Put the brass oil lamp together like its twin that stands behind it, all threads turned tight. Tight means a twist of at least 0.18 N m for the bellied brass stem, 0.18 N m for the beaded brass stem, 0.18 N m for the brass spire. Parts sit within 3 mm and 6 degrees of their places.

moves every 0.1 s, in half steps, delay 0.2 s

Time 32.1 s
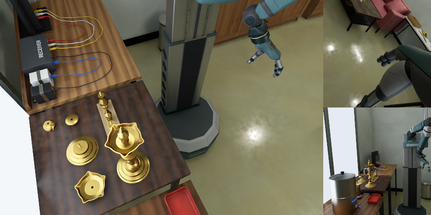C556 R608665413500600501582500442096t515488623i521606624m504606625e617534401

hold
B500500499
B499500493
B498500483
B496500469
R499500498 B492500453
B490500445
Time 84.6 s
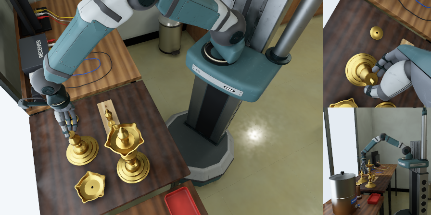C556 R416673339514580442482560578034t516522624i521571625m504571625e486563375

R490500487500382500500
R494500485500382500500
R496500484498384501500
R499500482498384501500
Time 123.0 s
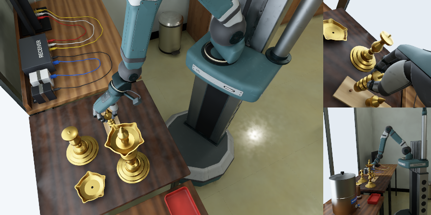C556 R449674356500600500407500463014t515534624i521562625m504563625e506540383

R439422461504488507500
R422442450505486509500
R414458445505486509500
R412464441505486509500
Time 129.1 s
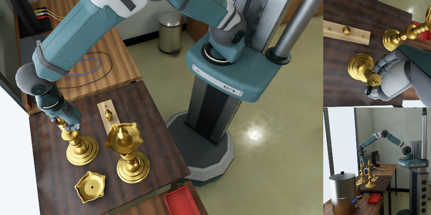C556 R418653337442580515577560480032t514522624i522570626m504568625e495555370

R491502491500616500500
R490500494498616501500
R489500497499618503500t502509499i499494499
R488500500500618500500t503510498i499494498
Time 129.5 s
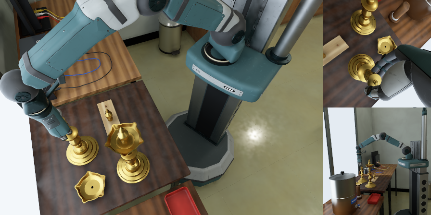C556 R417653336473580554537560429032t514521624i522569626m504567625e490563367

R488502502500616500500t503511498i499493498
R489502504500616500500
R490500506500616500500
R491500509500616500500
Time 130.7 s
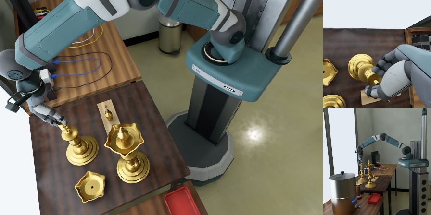C556 R415653337553580471430560538031t514522624i521568625m504568625e487562375

R514502504500618500500
R514502501500618500500
R515502498500616500500
R513502495500616500500
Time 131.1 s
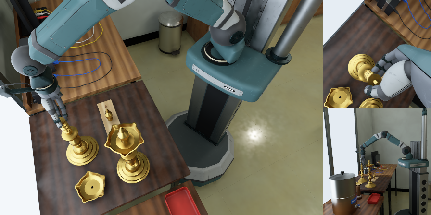C556 R416653338513580441482560578031t515522624i521569625m504568625e492555377

R514502492499616498500
R511502491499610498500t502507499i500495499
R507502492500572500500t501502500i500498500m500499500
R502502495500530500500t500499500i500501500m500501500
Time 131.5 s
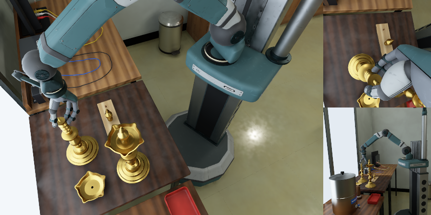C556 R417653338465580451546561565031t515522624i521569625m504568625e496551375

Rt499497500i500503500m500504500
Rt499496500i500505500m500505500
hold
R500498500500500500500
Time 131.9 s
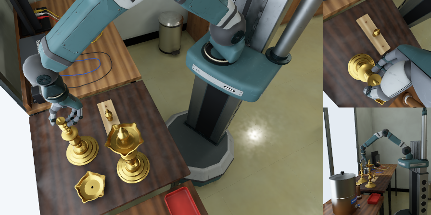C556 R417653338451580465565560547035t515520624i522571625m504570625e496551374

R501498502500492500500t500500499m500502500
R496500505500454500500t500501500
R490500508500410500500i499501500
R488500507500388500500
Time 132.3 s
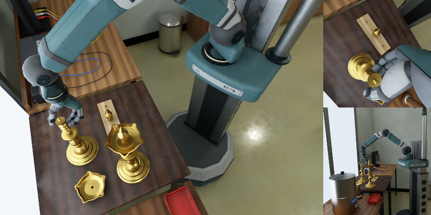C556 R417653337452580464564560548042t515518624i522574625m504574625e496551374

R488500502500384500500
R488500500500382500500
R489500497500382500500
R488500495500384500500
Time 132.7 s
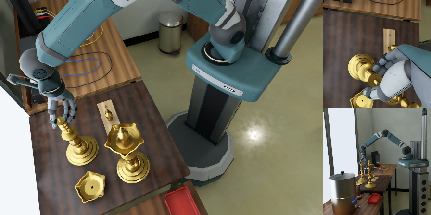C556 R416653338488580441516560578042t515518624i521575625m504575625e494553376

R489500492500382500500
R492500490500382500500
R493500488498384501500
R498500488498384501500
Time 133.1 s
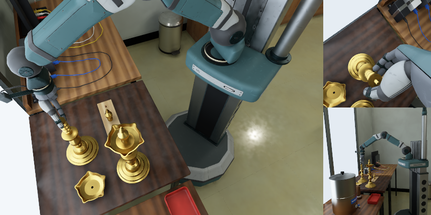C556 R416653337537580452452560564042t515519624i521575625m504575625e489558376

R499500487500382500500
R502500487500382500500
R505500488500384500500
R508500489500384500500
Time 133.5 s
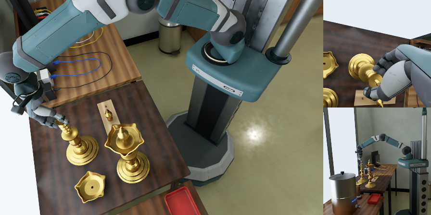C556 R416653336560580496420560506042t515519625i521575625m504575625e485566373

R509500491500384500500
R510500492500384500500
R511500496500382500500
R512500498500382500500
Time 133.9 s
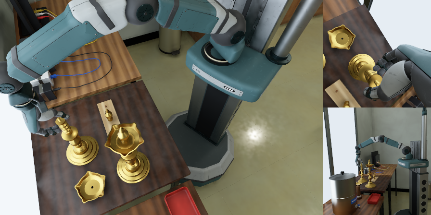C556 R416653336543580542443560444042t515519624i521575625m504575625e485569369

R513498499500384500500
R514500504500384500500
R511500508500382500500
R509500509500382500500
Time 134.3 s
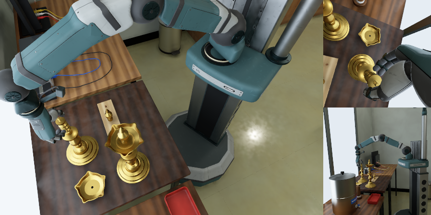C556 R417653336497580560504560420042t515518625i521575625m504575625e488566367

R509500509500382500500
R507500512500384500500
R503498514500384500500t500501500
R501498513500384500500t501505500i500497500m500499500
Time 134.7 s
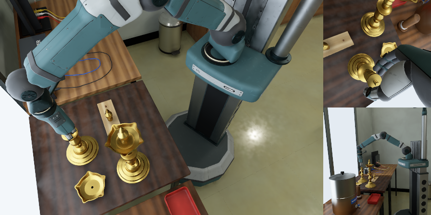C556 R418653336452580537563560451042t515518625i521575625m504575625e493558368

R500500512502392499500t500505500i500495500m500496500
R499500507502430499500t500505500i500495500m500495500
R499500503t500499500i500495500m500495500
R499500498500496500500i501500500m500495500
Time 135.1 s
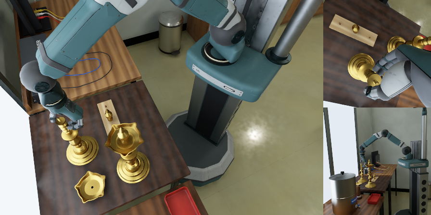C556 R417653337440580490579561513037t515521625i521573625m504573625e496553372

Rm500495500
Rt499502500i500498500m501500500
Rt500507499i499495499m501500499
Rt500510498i499493499m500498499
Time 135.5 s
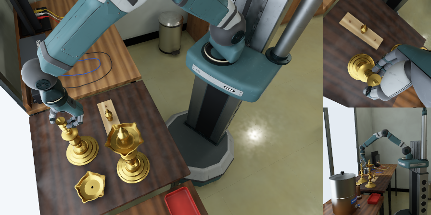C556 R418653337442580483577560522034t515521625i521571626m504569625e496552372

R500500500500508500500t500508498
R502500495500546500500i500494499
R501502490500590500500
R499502487500612500500t502507499
R497500486500616500500
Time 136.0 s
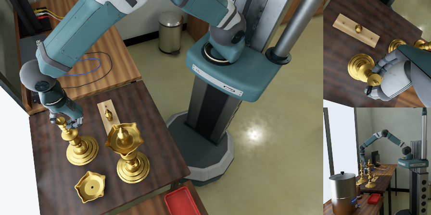C556 R418653337440580496580560505032t514522624i521570626m504568625e496553371

R495500487500616500500
R494500490500616500500
R491502491498616501500
R489500492499616503500
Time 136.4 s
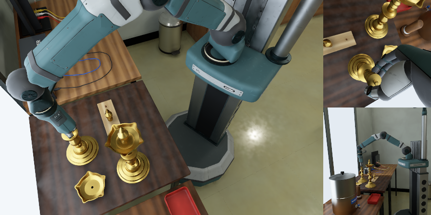C556 R417653336458580543557560444032t515521624i521569626m504568625e493559368

R488500495500618500500t502510499
R487502498500618500500t503511498i499494498
R488502502500616500500m500498499
R490500506500616500500t503512498
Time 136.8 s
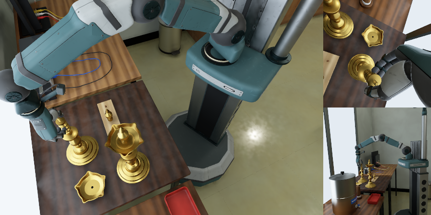C556 R417653336504580560495560420032t514521624i521568625m504567625e488566367

R490500506498616501500
R491502509499616503500i500494499
R494502510500616500500
R497502511500616500500
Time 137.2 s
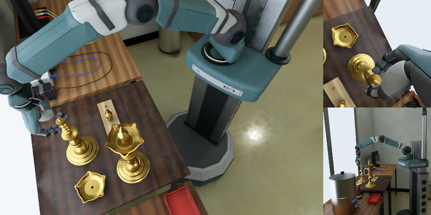C556 R416653336547580537437560450031t514522624i521568625m503568625e485569369

R500502512500618500500
R502500512500616500500
R504502511500616500500
R508502510500618500500t505510498
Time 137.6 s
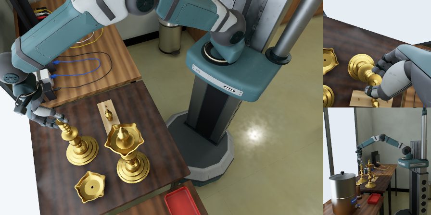C556 R416653337559580489421560514031t514522624i521569625m503568625e485565373

R509502509500618500500
R513502507500616500500
R514502504500616500500
R514502501500616500500
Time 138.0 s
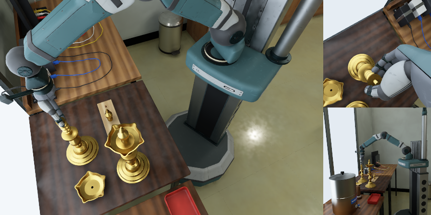C556 R416653338531580448458560568031t514522624i521569625m503568625e489558376

R515502498500616500500
R513502495499616498500
R512502493499616498500
R511502491500610500500t502507499i499495499
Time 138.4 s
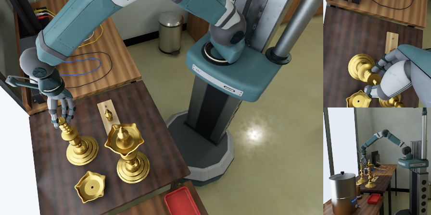C556 R417653338482580442523561576031t515523624i521569625m503568625e494552376

R505502493500572500500t501503500i500498500m500499500
R503502496500530500500t500499500i500501500m500501500
R499502498500508500500t500497500i500503500m500504500
Rt500496500i500505500m500505500
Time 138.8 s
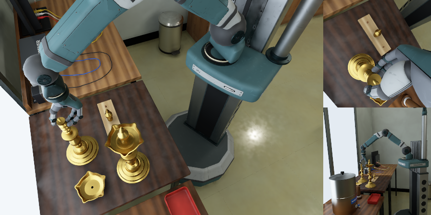C556 R417653338451580464564560548032t516522625i521570625m503568625e496551374

hold
Rm500503500
Rm500502500
hold
R498500501500474500500m501501501
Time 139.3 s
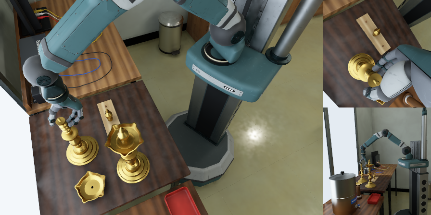C556 R417653337451580465565560546041t515518625i522575625m503574625e496552374

R494500506500428500500
R490500508500396500500t500501500
R487500505500386500500
R487500501500384500500
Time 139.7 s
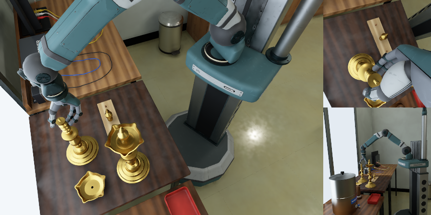C556 R417654338465580451546560565042t515518625i522575625m504575626e496552375

R487500498500382500500
R489500497500382500500
R490500494500384500500
R491500491500384500500
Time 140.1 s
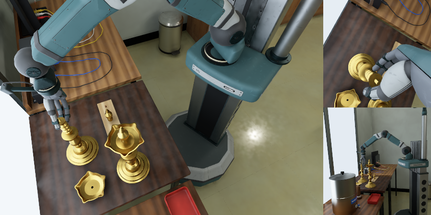C556 R416653337514580441482560578042t515519625i522575625m504575626e492555376

R491500489500382500500
R496500489498382501500
R498500488498384501500
R502500487500384500500
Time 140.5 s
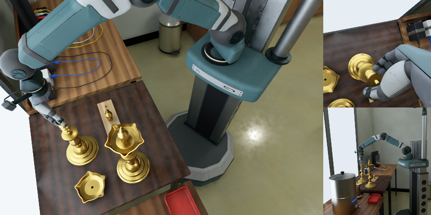C556 R416654337553580472430560538042t515519625i522575625m504575626e487561375

R502500487500382500500
R505500488500382500500
R508500489500384500500
R511500491500384500500
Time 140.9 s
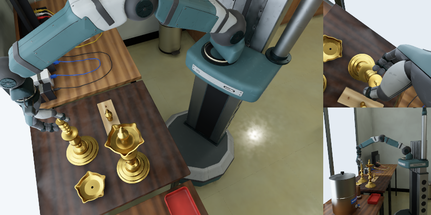C556 R416653336556580521425560472041t515519625i522575625m504575626e485568372

R512500493500384500500
R512500498500384500500
R512498500500384500500
R513498502500382500500
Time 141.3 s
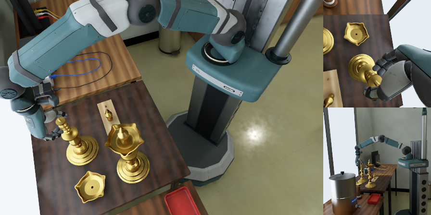C556 R417654336522580556471560425041t515519625i522575625m504575626e486569368

R512500505500384500500
R513500507500384500500
R509500509500384500500
R508500510500382500500
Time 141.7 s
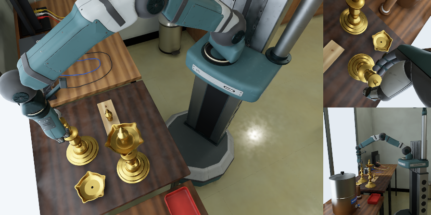C556 R417654336472580553537560429041t515519625i522575625m504575626e490563367

R505500513500382500500
R503498514502384499500t500504499i499498499m500498499
R499500514502384499500t500508499i499495499m500497499
R498500508500408500500t500505500i500496500m500495500
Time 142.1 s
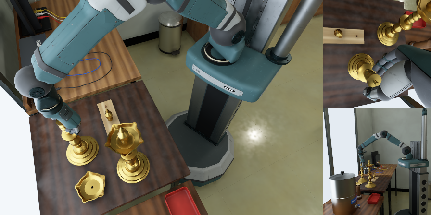C556 R418654337441580514577561481041t515519625i521575625m504575626e495556369

R497500504500454500500t499498500m500496500
R500500500i500502500m500496500
Rm500495500
R500500500500500500500i500502500m500495500
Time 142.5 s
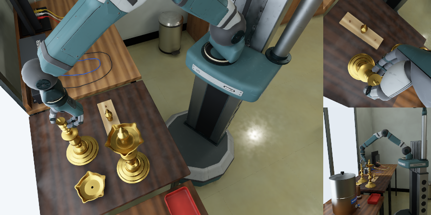C556 R417653337442580483577560522035t516520624i521571625m504570625e496552372

Rt500503500i500498500m500500499
Rt501508499i500495500m500500499
Rt501506499
R501500497500526500500t500504500i500498500
R502500492500570500500t500504500m500498500
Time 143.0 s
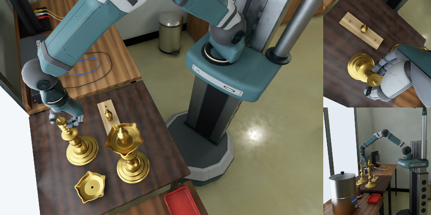C556 R417653337442580483577560522034t515521624i521571625m504569625e496552372

R500502488500602500500t501505499i500497499
R498502488500614500500
R496502489500618500500t502506499
R493500488500618500500t502507499m500498499
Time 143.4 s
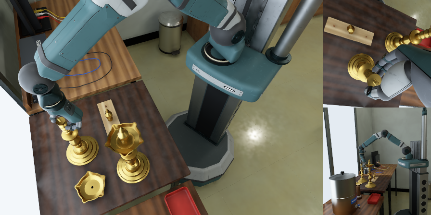C556 R418653337440580508579560489033t514522624i521570625m504568625e495554370

R492500490500618500500t502508499i500497500
R492500493500616500500t502509498i500496499
R490502494500616500500
R489502497500616500500t503510498i499495499m500496499
